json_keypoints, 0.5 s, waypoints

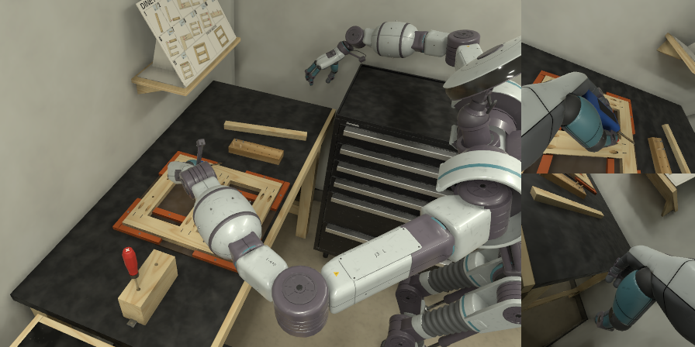R 710 -735 82, 22 -13 -97, 76 64 9, 65, tips 21 15 153, 30 100 155, 6 100 155. L 870 142 190, -1 -85 -53, -94 -17 29, 35, tips 20 -30 153, 29 -86 155, 7 -85 153. Base. Camera 283 1099 1154, 27 -70 -66, -92 -38 3
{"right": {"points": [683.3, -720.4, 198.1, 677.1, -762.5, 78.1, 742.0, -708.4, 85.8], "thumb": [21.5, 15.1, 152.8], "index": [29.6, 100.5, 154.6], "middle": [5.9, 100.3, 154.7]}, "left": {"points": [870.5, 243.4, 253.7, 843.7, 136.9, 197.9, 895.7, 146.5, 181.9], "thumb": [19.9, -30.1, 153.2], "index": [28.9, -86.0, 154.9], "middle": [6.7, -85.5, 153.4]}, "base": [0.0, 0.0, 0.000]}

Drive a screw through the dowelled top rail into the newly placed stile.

{"right": {"points": [682.8, -720.8, 197.5, 676.7, -762.9, 77.6, 741.6, -708.7, 85.3], "thumb": [21.4, 15.2, 152.8], "middle": [5.9, 101.0, 154.6]}, "left": {"points": [871.6, 27.7, 362.7, 848.9, -34.3, 260.5, 888.5, -28.8, 256.3], "thumb": [22.7, -67.7, 140.4], "index": [29.4, -63.2, 147.8], "middle": [6.6, -69.0, 147.4]}, "base": [0.0, -0.1, 0.000]}
